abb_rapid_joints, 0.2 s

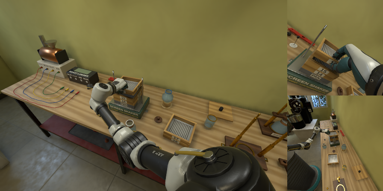R joints 41 2 58 -59 -73 68, 630 -396 220, 14 -45 -88, 39 -80 47, 8, tips 15 34 125, 24 57 125, 7 57 127, -10 43 56, -22 42 51. Torso joints 399. Base. Head -42 40. Camera 62 -61 730, 56 -51 -65, -67 -74 1
MoveAbsJ [40.9,1.9,58.2,-59.1,-72.7,68.0], vmax, fine, tool0;
g_MoveTo 7.8;
Set_thumb [14.9,34.0,124.6];
Set_index [24.0,56.9,125.4];
Set_middle [6.6,56.8,126.8];
Set_ring [-10.3,42.6,55.8];
Set_little [-22.0,42.0,51.0];
Set_torso [398.8];
Set_base [0.0,0.0,0.0];
Set_head [-42.0,40.0];

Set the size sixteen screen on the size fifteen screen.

MoveAbsJ [40.7,1.9,58.1,-59.4,-72.4,68.5], vmax, fine, tool0;
g_MoveTo 0.0;
Set_thumb [17.6,49.4,120.1];
Set_index [22.1,48.1,122.2];
Set_middle [5.3,45.9,121.0];
Set_ring [-10.0,42.0,56.0];
Set_little [-21.5,41.6,51.0];
